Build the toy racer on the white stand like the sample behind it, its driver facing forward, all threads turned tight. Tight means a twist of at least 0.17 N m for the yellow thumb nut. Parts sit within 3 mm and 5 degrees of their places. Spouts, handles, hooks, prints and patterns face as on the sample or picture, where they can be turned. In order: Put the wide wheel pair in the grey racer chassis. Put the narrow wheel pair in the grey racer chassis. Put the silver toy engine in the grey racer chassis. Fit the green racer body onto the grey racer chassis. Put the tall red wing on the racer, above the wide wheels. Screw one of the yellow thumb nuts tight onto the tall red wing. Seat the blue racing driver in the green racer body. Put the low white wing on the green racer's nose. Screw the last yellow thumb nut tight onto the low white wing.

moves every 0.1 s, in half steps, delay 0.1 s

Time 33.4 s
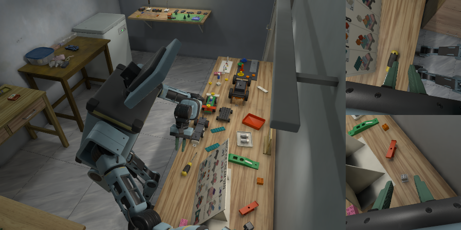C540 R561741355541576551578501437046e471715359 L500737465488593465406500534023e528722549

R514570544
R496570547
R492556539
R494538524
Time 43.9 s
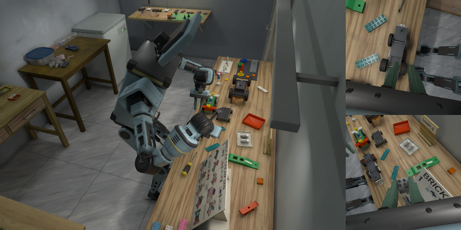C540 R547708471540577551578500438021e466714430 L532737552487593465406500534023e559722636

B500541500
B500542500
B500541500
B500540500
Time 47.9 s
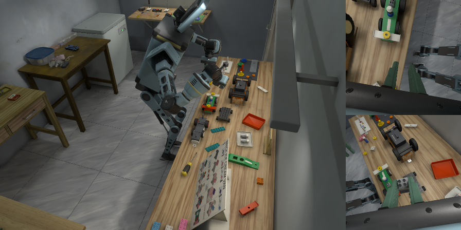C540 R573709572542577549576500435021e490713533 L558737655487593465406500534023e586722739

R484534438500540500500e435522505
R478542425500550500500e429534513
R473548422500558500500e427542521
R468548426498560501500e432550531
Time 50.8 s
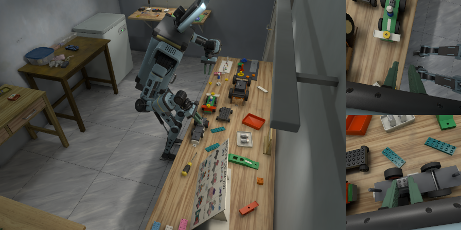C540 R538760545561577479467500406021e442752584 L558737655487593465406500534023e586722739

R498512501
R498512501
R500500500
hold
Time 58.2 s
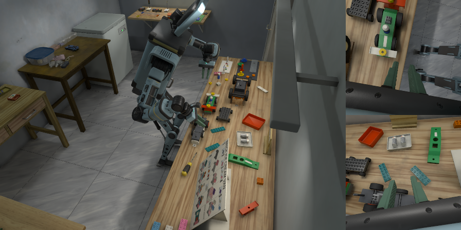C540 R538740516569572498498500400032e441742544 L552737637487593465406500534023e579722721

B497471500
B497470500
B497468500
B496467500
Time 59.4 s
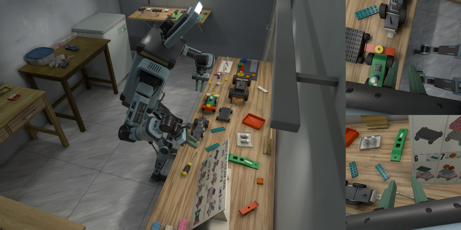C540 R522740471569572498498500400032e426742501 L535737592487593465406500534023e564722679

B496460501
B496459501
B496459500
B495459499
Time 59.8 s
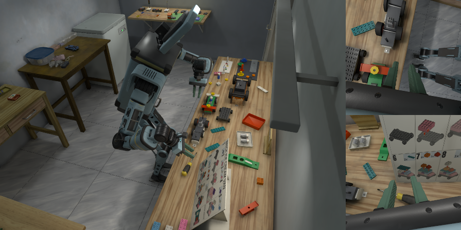C540 R517740457569572499498500400032e420742485 L530737578487593465406500534023e558722662

B495460500
B496460500
B496461500
B496462500
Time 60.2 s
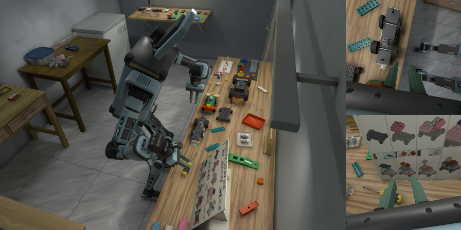C540 R511740440569572499498500400032e414742468 L524737561487593465406500534023e552722646

B496462500
B497463500
B497463500
B496465500
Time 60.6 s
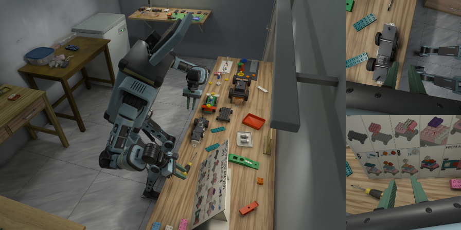C540 R505740425569572499498500400032e408742453 L519737546487593465406500534023e546722630

B496466500
B497468500
B497469500
B497471500
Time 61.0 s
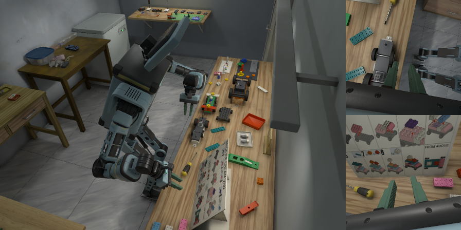C540 R500740410569572499498500400032e403742440 L513737531487593465406500534023e541722617

B497472501
B497474500
B498476500
B498478500
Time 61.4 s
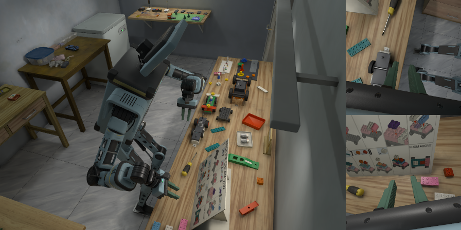C540 R496740401569572499498500400032e400742429 L510737522487593465406500534023e537722606

B498480500
B498482500
B498484500
B499486500
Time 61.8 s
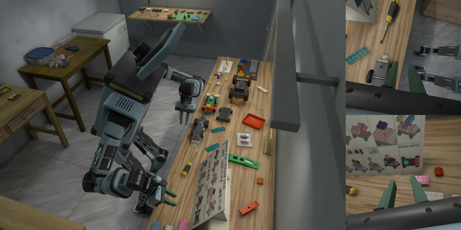C540 R494740393569572499498500400032e397742421 L507737514487593465406500534023e534722599

B499489500
B499491500
B499493500
B500495500
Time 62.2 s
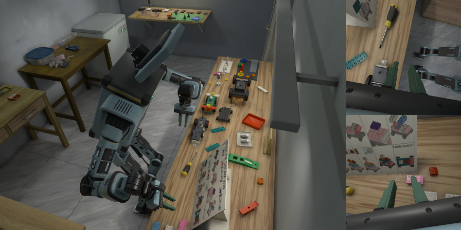C540 R492740389569572499498500400032e395742417 L505737510487593465406500534023e533722595

hold
hold
hold
hold
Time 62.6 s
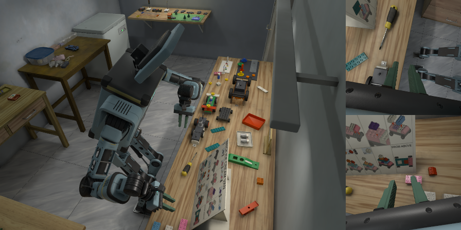C540 R492740389569572499498500400032e395742417 L506737510487593465406500534023e533722594

hold
L504500499500498500540
L525500493498486501540
L552498484496472499540
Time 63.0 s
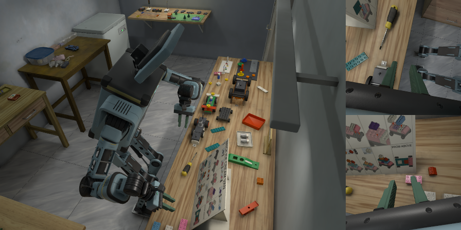C540 R492740389569572499498500400032e395742417 L508737509489593464405500530042e533722595

L582498474494454500530
L605498466492440500500
L619498464490430501500
L623498463489426499500
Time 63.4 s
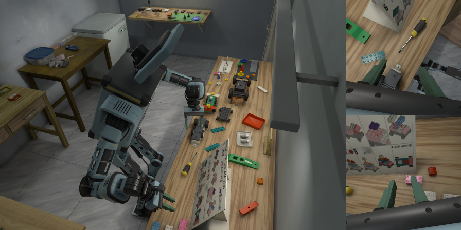C540 R492740389569572499498500400032e395742417 L529737503505590457401500489072e533722594

L623498465491432496500
L623496465493436496500
L625496465492438494500
L628498466492438492500
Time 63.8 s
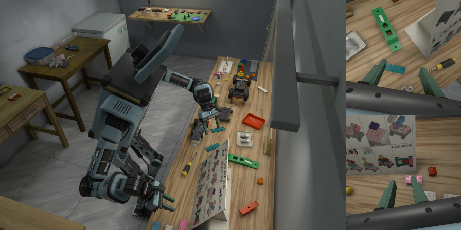C540 R492740389569572498498500400032e395742417 L555737495528587460417500444072e534720586

L626500467494438491500
L616502469494438493500
L595516469494444493500
L572534468496456493500e495488441
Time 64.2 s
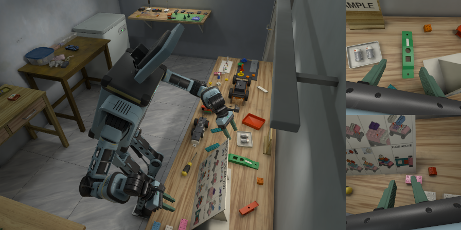C540 R492740389569572498498500400032e395742417 L580738488547584473450500414072e535716573

L546564463498476494500e492494453
L526586458e490500463
L512598460499498498500e487506466
L505594464e483514465
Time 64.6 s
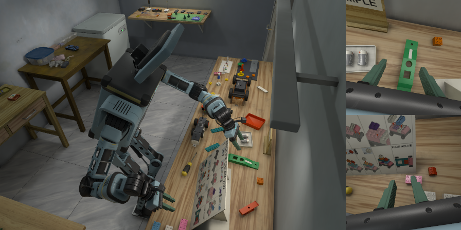C540 R492740389569572499498500400032e395742417 L587757479551583478460500408072e533716564

L501570471e486508471
L499546480e493498481
L500520492e498494492
hold
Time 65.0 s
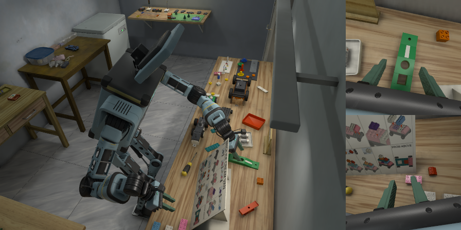C540 R492740389569572499498500400032e395742417 L587766475551583478460500408072e531716559

L500502500
hold
L499502498
L500518494
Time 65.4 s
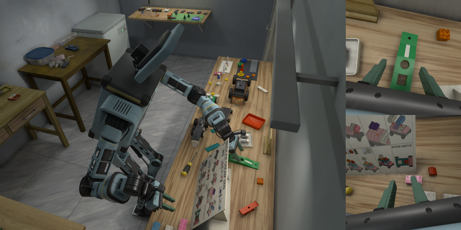C540 R492740389569572499498500400032e395742417 L587766475551583478460500408072e531716559

L503534489499502502500
L502540493
L501534498500500500500
L500520500
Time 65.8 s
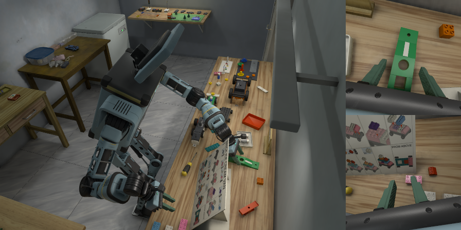C540 R492740389569572499498500400032e395742417 L588773474550583477459500409072e528718556

L500506500
hold
L500500500500500500465
hold
hold
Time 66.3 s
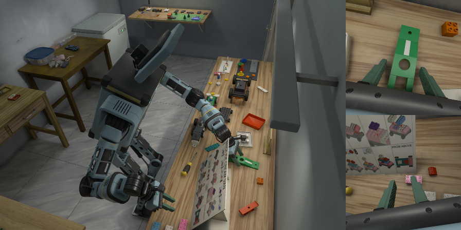C540 R492740389569572499498500400032e395742417 L588774474551583477459500409059e528719556

hold
hold
hold
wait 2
L503478510
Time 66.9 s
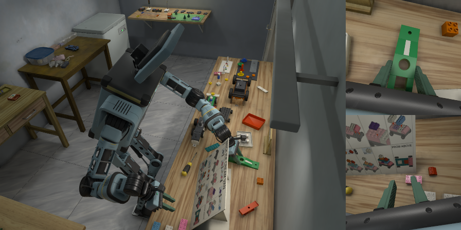C540 R492740389569572499498500400032e395742417 L588774474551583477459500409048e528719556

L506452521
L509426535
L505416544500502500500
L491422552500512500500
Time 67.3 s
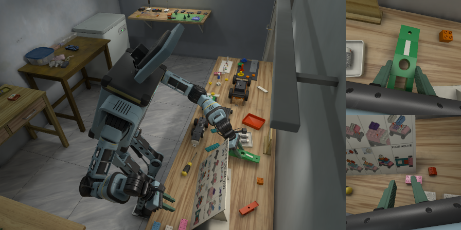C540 R492740389569572499498500400032e395742417 L589760480551583477459500409048e533715565

L470442558500524500500
L445460566500540500500
L422474574500552500500
L410480582500558500500
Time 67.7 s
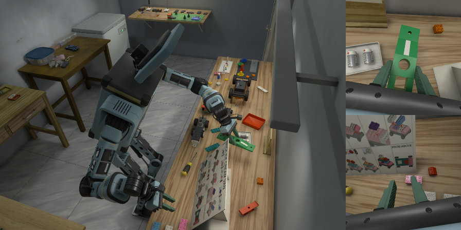C540 R492740389569572499498500400032e395742417 L578751495543583464436500423048e537715588

L407480585500560500500
L405482585501562502500
L404482583501562502500
L403482586500562500500e464470615
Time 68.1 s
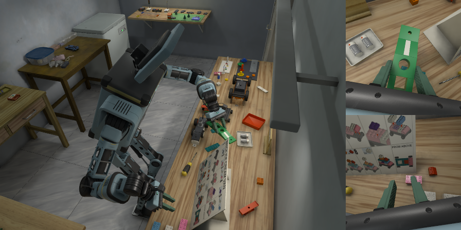C540 R492740389569572499498500400032e395742417 L558747513523583449409500458048e532713616

L401480588500560500500
L402480590501560502500
L403482588501562502500
L410484582500558500500
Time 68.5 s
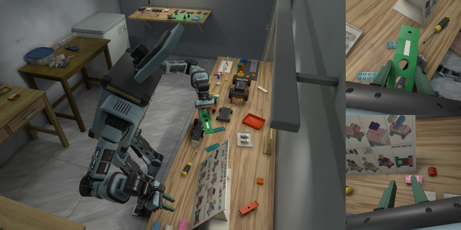C540 R492740389569572499498500400032e395742417 L537743532499583444400500501048e523706638

L419488575500552500500
L439506558501540502500
L460524537501526502500
L478536520501514502500
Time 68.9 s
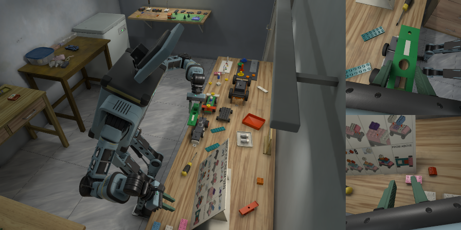C540 R492740389569572499498500400032e395742417 L523744545482583447405500532048e514702648

L490536509
L497524503
hold
hold
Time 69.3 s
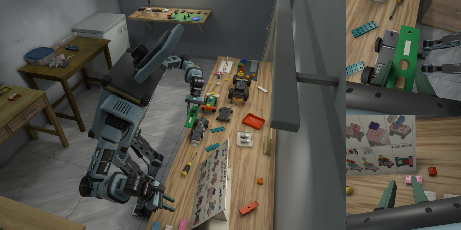C540 R492740389569572499498500400032e395742417 L522748546482583447405500533048e512704649

hold
L515502488
L529504476e525506477
L539506469
L543506468
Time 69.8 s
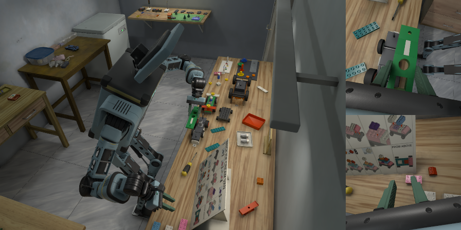C540 R492740389569572499498500400032e395742417 L527749542481583447405500533048e517705645

L536506472
L525504479
L513500488
hold
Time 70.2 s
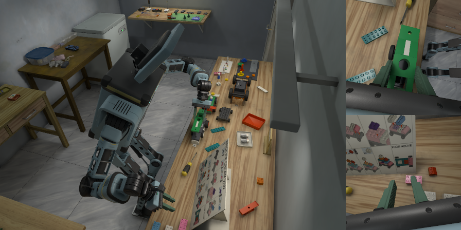C540 R492740389569572499498500400032e395742417 L533751537481583448405500533048e521707639

hold
L499500502498502501500
hold
L500500500500500500500
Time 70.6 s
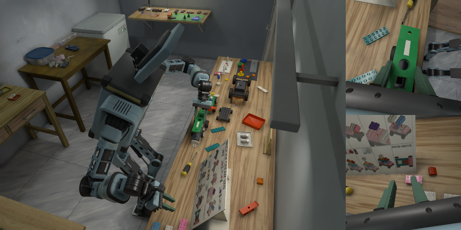C540 R492740389569572499498500400032e395742417 L533750537481583447406500533048e520707640

hold
hold
hold
L500500500
L500504500
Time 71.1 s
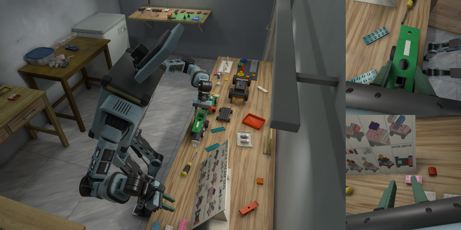C540 R492740389569572499498500400032e395742417 L533751537481583447406500533048e520707639

L500506500
L500506500
L500506500
L500506500
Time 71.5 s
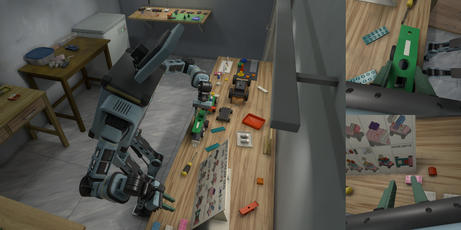C540 R492740389569572499498500400032e395742417 L533752537481583447406500533048e520708639

L500506500
L500506500
L498508501
L498510501
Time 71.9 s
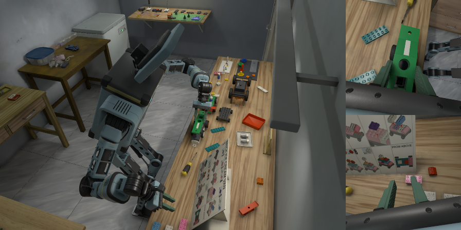C540 R492740389569572499498500400032e395742417 L533753537481583447406500533048e520709639

L500512500
L500512500
L500510500
L500498500
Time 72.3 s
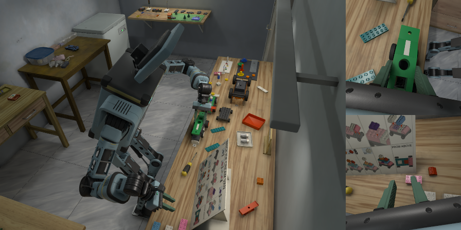C540 R492740389569572499498500400032e395742417 L533756537482583448406500533048e520710639

hold
hold
hold
hold
hold
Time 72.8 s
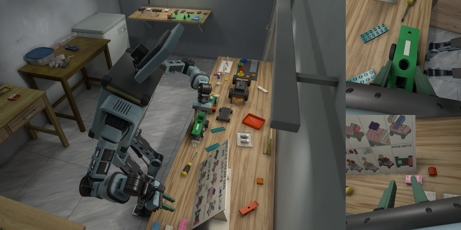C540 R492740389569572499498500400032e395742417 L533755537481583447406500533048e520709639

hold
L500500500
L499502498
L499504498
L502502501
L503502505
hold
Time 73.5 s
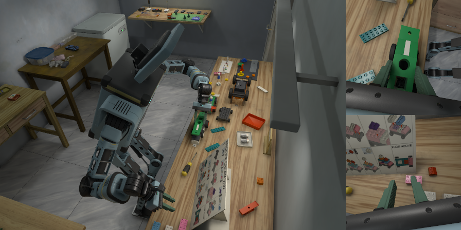C540 R492740389569572499498500400032e395742417 L533756537481583447406500533048e520710639

L501502504
L499502502
L496502501
L496502499
